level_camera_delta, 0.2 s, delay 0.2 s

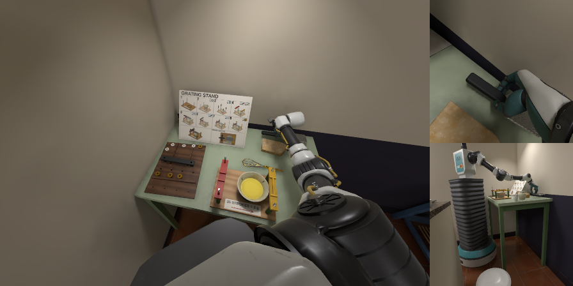R 385 639 633, 2 100 -1, 17 1 98, 20, tips 17 30 124, 23 66 125, 8 64 125, -10 43 56, -22 42 51. Base. Head -26 49. Camera 1548, 0 75 66, 100 0 0

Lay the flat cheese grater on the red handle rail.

R431454461496478489485t503534484i498484494m497479490r500500500l500500500 B500500500
